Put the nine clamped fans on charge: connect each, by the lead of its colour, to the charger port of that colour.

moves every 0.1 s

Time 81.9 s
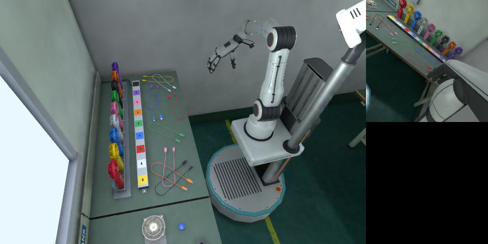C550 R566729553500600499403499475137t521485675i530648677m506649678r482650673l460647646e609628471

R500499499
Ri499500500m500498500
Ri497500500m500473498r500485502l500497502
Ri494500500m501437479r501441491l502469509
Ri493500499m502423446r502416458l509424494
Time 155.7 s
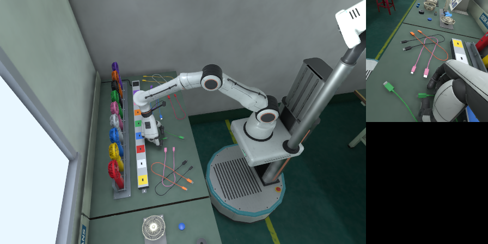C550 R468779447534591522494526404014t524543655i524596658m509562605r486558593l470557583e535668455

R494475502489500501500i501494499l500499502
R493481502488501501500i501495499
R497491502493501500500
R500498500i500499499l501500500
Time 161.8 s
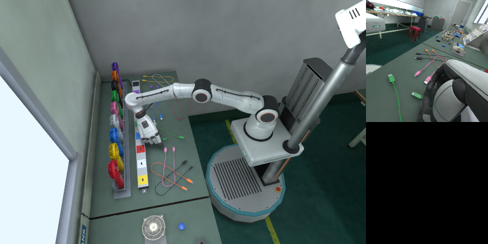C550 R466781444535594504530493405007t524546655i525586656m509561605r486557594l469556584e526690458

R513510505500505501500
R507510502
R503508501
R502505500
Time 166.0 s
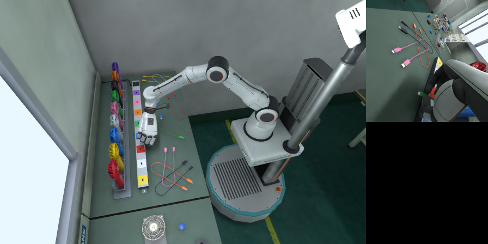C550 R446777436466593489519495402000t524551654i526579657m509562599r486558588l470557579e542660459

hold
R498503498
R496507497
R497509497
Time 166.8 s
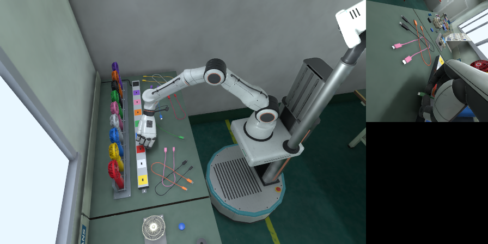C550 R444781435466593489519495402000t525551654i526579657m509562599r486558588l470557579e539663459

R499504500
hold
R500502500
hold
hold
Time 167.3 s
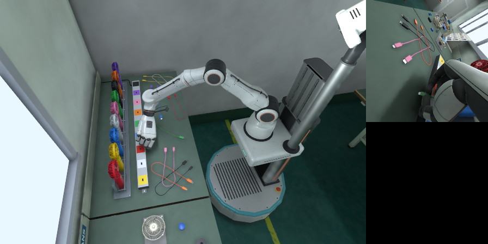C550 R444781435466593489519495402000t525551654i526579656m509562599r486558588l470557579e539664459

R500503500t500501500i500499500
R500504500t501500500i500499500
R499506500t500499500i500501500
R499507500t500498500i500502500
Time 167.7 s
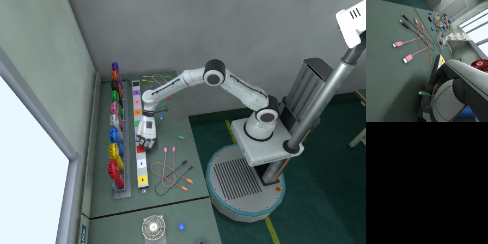C550 R443783435466593489519495402000t525550654i526581657m509562599r486558588l470557579e539664459

Rt500498500i500502500
hold
Rt499498500i499501500
Rt498503500i500498500m500500507r500499506l500499505
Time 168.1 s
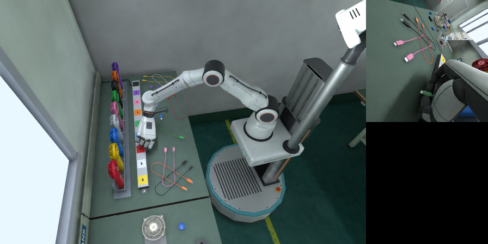C550 R443784435466593489519495402002t526548654i526582656m509562599r486558588l470557579e538665459

Rt498506500i500495500
R500500500
R500500499t500502499i501498498m499501501
Rt500507496i501493495m500501497r499501497l501500498
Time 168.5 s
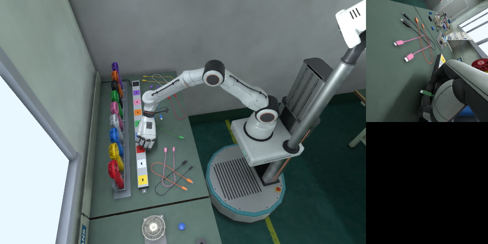C550 R443784435465593489519495402000t525550655i526581657m509562605r486557594l469556584e538665459

R500500499500500500500t501512493i503488492m500499495r500500496l501501496
Rt501514494i503487493m500500495r500500496
Rm500500495r500500496l501501496
Rm500500495r500500496l501501497
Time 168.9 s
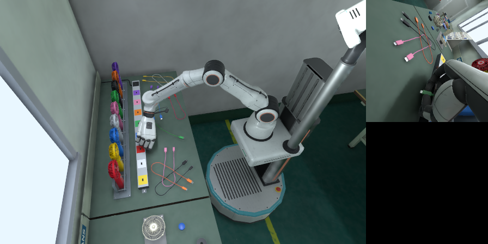C550 R443784435465593489518495402000t526552653i528580656m509562599r486557588l470557579e538665459

Ri501487493m500500496r500501496l501501497
Rm500500496r500501496l500501497
Rm500500496r499501496l500501497
R501499499m500500496r499501496l500501497
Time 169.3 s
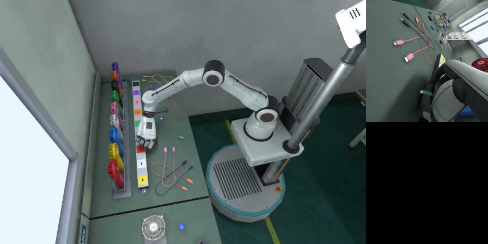C550 R443784435465593489518495402000t526552653i527580656m509562594r486558584l470558576e538665459

R502498500m500501496r499501497l500501497
R504496500
R505492500m500502498r500502498l500500498
R507486501t502511495i502489494
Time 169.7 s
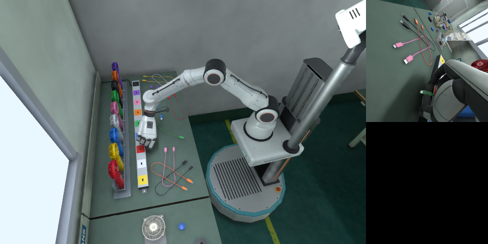C550 R444782435465593489519495402000t525552653i526580656m509563590r486559581l469559573e539663459

R508480502500500500500t501506498i501493497m500501499r500502498l500500499
R506473504499502502500t501504499i500495498
R502469507497504504500
R500472509494508504500t501505498i501494497
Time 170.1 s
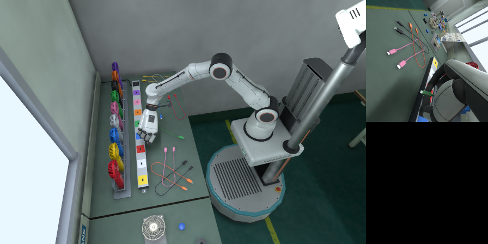C550 R446770437461591488514493401000t525552654i526580657m509564589r486561579l469559572e545656460

R498480510490512503500t501506498
R497487510488514503500t501508497i501492496
R497490510488515502500t502509496i502491495
R498492509489515502500t502511495i502489494
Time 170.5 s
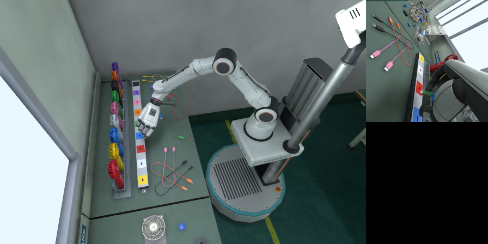C550 R444764441455587482493476403000t525552654i526580656m509564589r486561579l469559572e550652463

R497492509489515503500t502512495i502488494
R497493508489515503500t502513494i503487493
R497494509489515503500i503487493
R498494509490515503500
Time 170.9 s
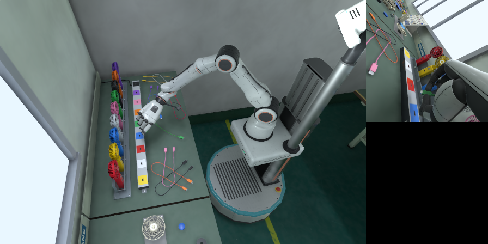C550 R442761445447582479472460413000t525553653i527580656m509564589r486561579l468559572e553650466

R497494509491516502500
R497494509491516502500
R496495510491517502500
R496495510492517502500
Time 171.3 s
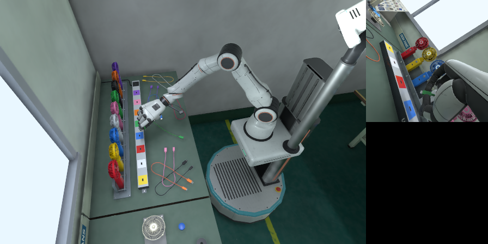C550 R439759450440578482453448429000t525553653i527580656m509564589r486561579l468559572e555648466

R496495510493517502500
R496496511493517502500
R495496511493517502500
R495495511494518502500
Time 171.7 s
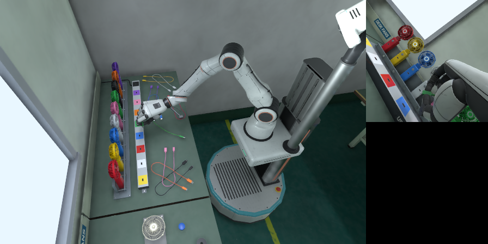C550 R436757455435576490438440450000t525553653i527580656m509564589r486561579l468559572e557646464

R495495511495518502500
R494496510495518501500
R493497511495518501500
R493497511495518501500
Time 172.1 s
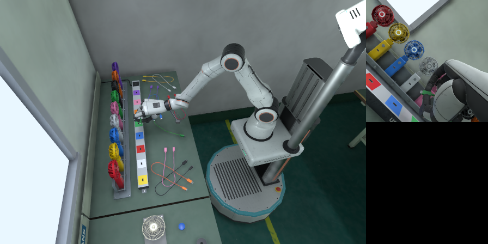C550 R433756461433575502428436474000t525553653i527580656m509564589r486561579l468559572e557645460

R494497512495518501500
R493497512495518501500
R492497512495519501500
R492498512495519500500
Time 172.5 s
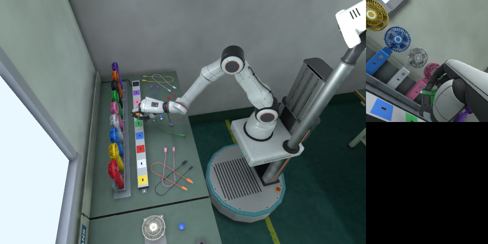C550 R430756467435575513424435501000t525553653i527580656m509564589r486561579l468559572e556644456

R492498512495518500500
R492498512494518500500
R492499512493518500500t503512495
R492500512493517500500
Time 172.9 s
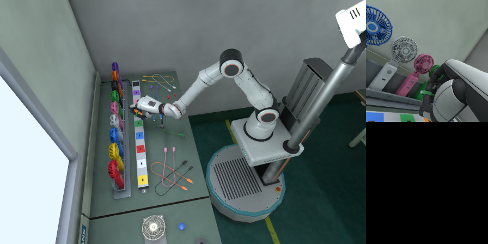C550 R427756473440577521427437525000t525553653i527580656m509564589r486561579l468559572e554646451

R492499511493517501500
R492499511491517501500
R492500511491516500500
R492501512490516500500
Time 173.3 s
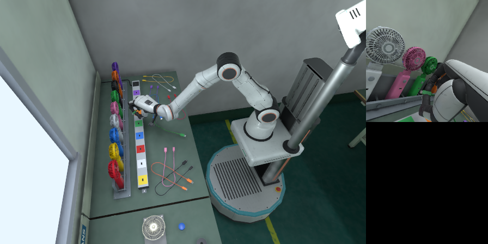C550 R424757479446580524436442550000t526552653i527580656m509564589r486561579l468559572e551648448

R493500511490515501500
R493500510490515501500
R492501510489515501500
R492502510488514502500
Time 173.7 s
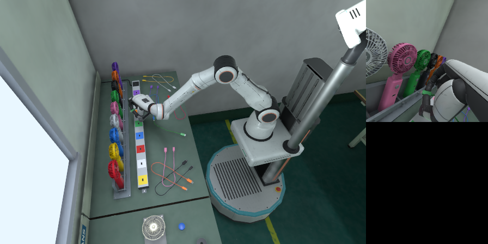C550 R420759484450584521453454575000t526552653i527580656m509564589r486561579l468559572e548651447

R494502510487513502500
R494502510487513502500
R493502510487513502500
R494503510486513502500
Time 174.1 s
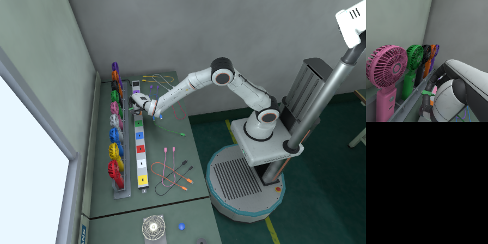C550 R417760487451586514469468589000t526552653i527580656m509564589r486561579l468559572e545654448

R494503510486512502500
R493505511486511502500
R492508513486511503500
R490511513488510503500
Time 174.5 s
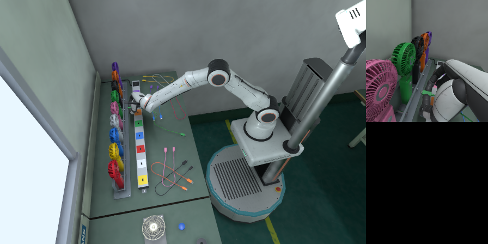C550 R413764492449586502489490599000t526552653i527580656m509564589r486561579l468559572e542658451

R489515513491508503500
R490517510495504501500
R493516506
R496508502
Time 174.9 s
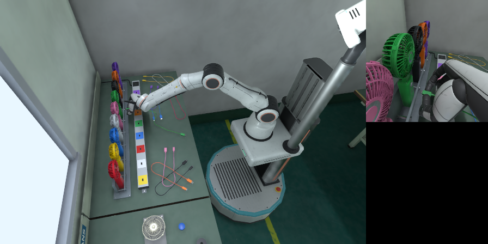C550 R409771495448586499494497600000t526552653i527580656m509564589r486561579l468559572e537666454

Rt504511496i501488493
R501498499500501501500t503506498i500492496r500501499
Rt502504499i500494497
R501499500r499501500
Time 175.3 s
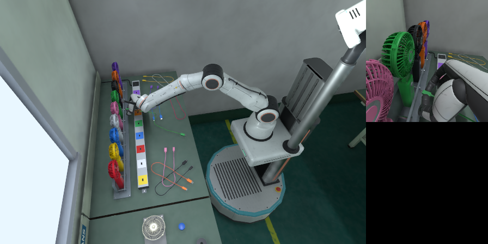C550 R408771495448585500495497600000t527551654i526580656m509564589r486561579l468559572e536667454

Rt500505498i501495497
hold
R500499500500499500500
R495498499500494498500
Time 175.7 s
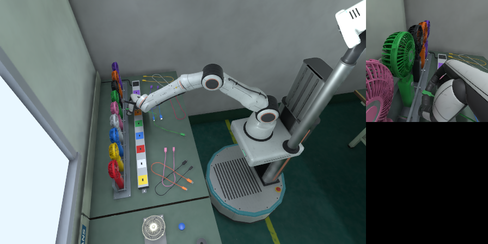C550 R408772495448586499493497600000t527551654i526580656m509564589r485561579l468559572e536667454

R490498499499491497500
R490498499499493498500t500506498i501493497
R493498499t501508497i502492496
R496497498t501506497i501493496
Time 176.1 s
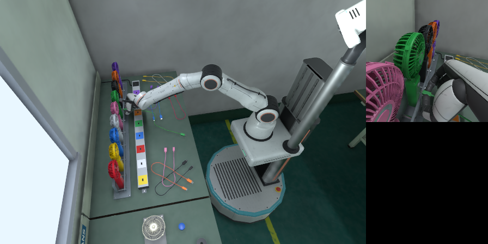C550 R404771495451587494485498599000t527552654i526580656m509564589r485561579l468559572e535669456

R498497498t501505498i501494497
R499500499
R499502500
R499499500
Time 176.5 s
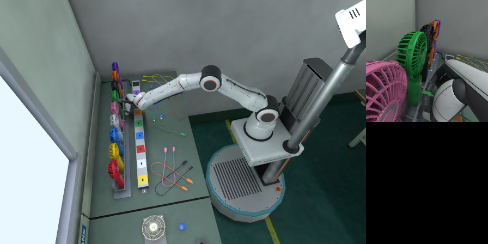C550 R403772494451587494485498599000t527551654i526580656m509564589r485561579l468559572e534670455

R500495499
R500496500
R500501501t501507497i502493496
R500501501t500505498i501494497
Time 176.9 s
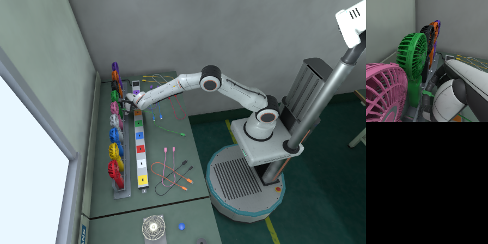C550 R403772495451587494485498599000t526552654i526580656m509564589r485561579l468559572e534670456

R500498500
R500497498t501506498
R500498496t501508497i501492496
Rt502509496i502491495
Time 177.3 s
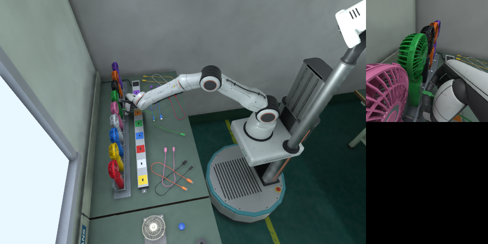C550 R402771494451587494485498599000t526552654i526580656m509564589r485561579l468559572e534670455

R499499499t502511496i502489495
R499499501t502512495i502488494
R499499501t502513494i502487493
R499498500
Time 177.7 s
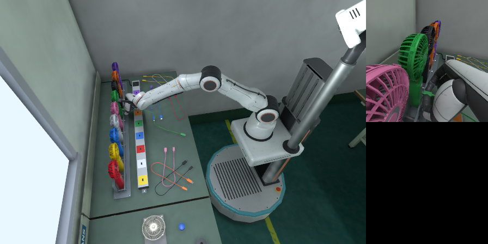C550 R402771494451587494485498599000t525552653i526580656m509564589r485561579l468559572e534670455

hold
Rt503512495
hold
hold
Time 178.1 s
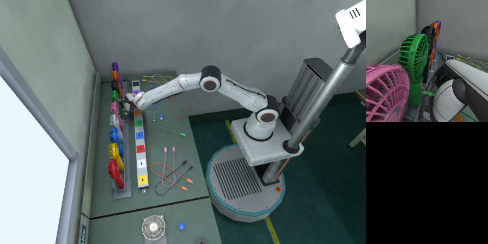C550 R402771494451587494485498599000t525552653i526580656m509564589r485561579l468559572e534670455

hold
hold
hold
hold
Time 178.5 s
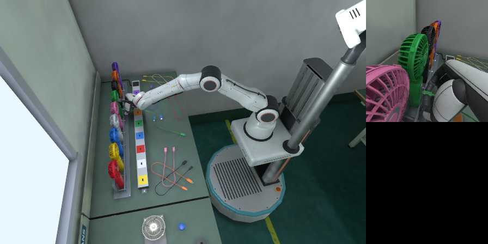C550 R402771494451587494485498599000t526552653i526580656m509564589r485561579l468559572e534670455

hold
hold
hold
hold
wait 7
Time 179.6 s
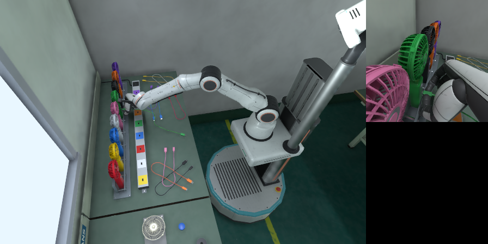C550 R402771494451587494485498599000t526552653i526580656m509564589r485561579l468559572e534670455

hold
hold
hold
hold
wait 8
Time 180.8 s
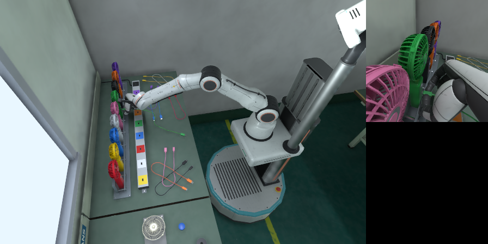C550 R402771494451587494485498599000t526552653i526580656m509564589r485561579l468559572e534670455

hold
hold
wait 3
R501499499
R502500498499500500500
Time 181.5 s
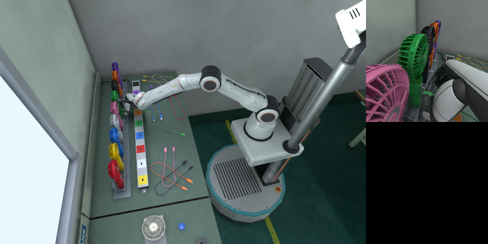C550 R402771494451587494485498599000t527552654i526580656m509564589r485561579l468559572e534670455

R502500498495500499500
R502499499493500499500
R501498501501500500500
R500498502510500502500t500511496i502489494
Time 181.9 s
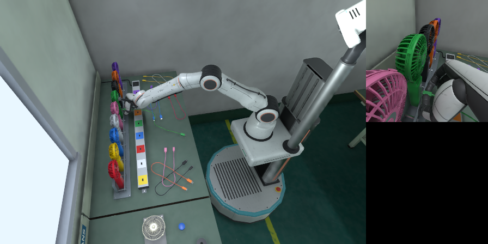C550 R402771494451587493485500599000t527552654i526580656m509564589r485561579l468559572e535670456

R499499499503500501500t500509496i502490495
R499499498493500499500t500511495i502489494
R499498499495500499500t501512494i503488493
R499498498501500500500t501513494i503487493
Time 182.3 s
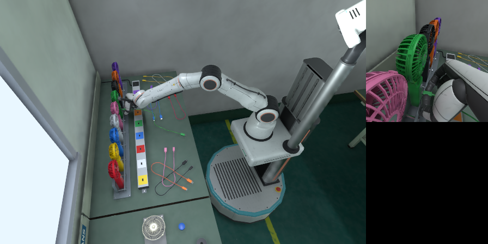C550 R402771494451587491485502599000t526552654i527580656m509564589r485561579l468559572e534670456

R498498498504500501500
R497498498503500501500
hold
hold
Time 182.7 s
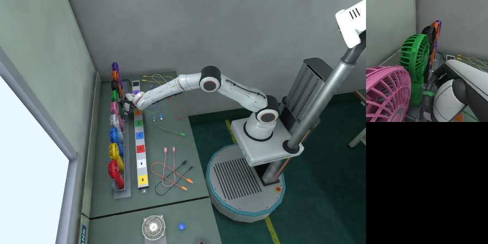C550 R401771494451587494485499599000t524552653i528580656m509564589r485561579l468559572e534671455

hold
hold
hold
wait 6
Rt504513495
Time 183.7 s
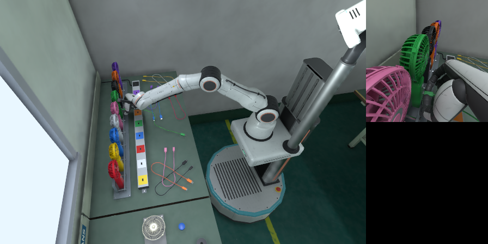C550 R401771494450587494485499599000t524552653i528580656m509564589r485561579l468559572e534671455

hold
hold
hold
hold
hold
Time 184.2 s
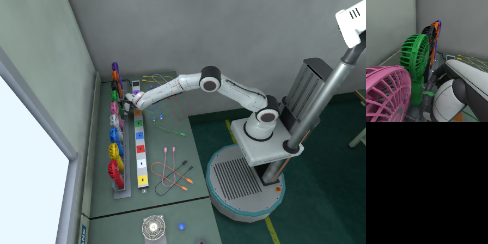C550 R401771494450587494485499599000t525552654i528580656m509564589r485561579l468559572e534671455

hold
hold
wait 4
Rt504513494
hold
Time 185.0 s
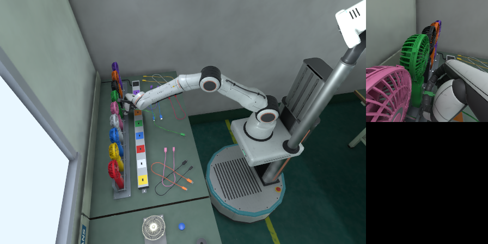C550 R401771494450587494485499599000t526552654i528580656m509564589r485561579l468559572e534671455

hold
hold
hold
hold
